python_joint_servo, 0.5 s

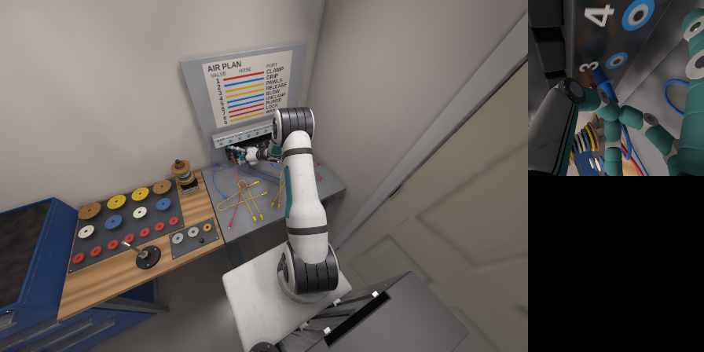R joints 20 50 98 -78 -46 -89, 750 -68 87, 71 49 -51, -71 50 -50, 2, tips 0 -7 130, 94 -30 142, 8 6 133, -8 6 133, -94 -31 142. Torso joints 738. Base. Camera 13 151 820, 57 -29 -77, -45 -89 0
arm.servo_j([0.358, 0.880, 1.703, -1.364, -0.802, -1.547])
arm.gripper.move(0.002)
arm.move_thumb(0.000, -0.007, 0.130)
arm.move_index(0.094, -0.030, 0.142)
arm.move_middle(0.008, 0.006, 0.133)
arm.move_ring(-0.008, 0.006, 0.133)
arm.move_little(-0.094, -0.031, 0.142)
torso.move(0.738)
base.move(0.000, 0.000, 0.000)

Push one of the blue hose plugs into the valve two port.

arm.servo_j([0.370, 0.852, 1.750, -1.362, -0.812, -1.568])
arm.gripper.move(0.031)
arm.move_thumb(0.000, -0.024, 0.133)
arm.move_index(0.110, -0.036, 0.131)
arm.move_middle(0.015, 0.020, 0.133)
arm.move_ring(-0.014, 0.020, 0.132)
arm.move_little(-0.112, -0.037, 0.129)
